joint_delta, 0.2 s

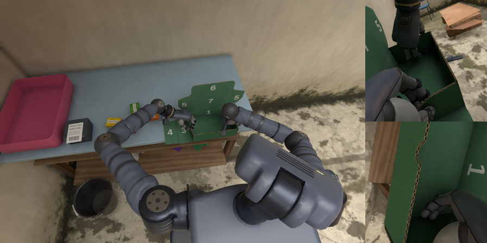R joints 55 22 -67 97 35 -101 -6, 525 -131 45, 4 -70 -71, 54 62 -58, 55, tips 15 14 124, 23 81 126, 7 87 125, -9 41 64, -21 39 58. L joints 73 43 -94 80 133 -54 -60, 509 114 45, -26 -24 -94, -21 96 -19, 0, tips 17 -47 121, 21 -59 123, 3 -58 121, -10 -40 66, -20 -39 59. Torso joints 652. Base. Camera -15 152 972, 52 -1 -85, -5 -100 -2

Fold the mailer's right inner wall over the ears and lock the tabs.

R496516515510532533458493t501504500i500498500m500497500r499500497l501500498 L492490495481503489499500t502477487i499515493m501509496r500500500l500500501 B500500500
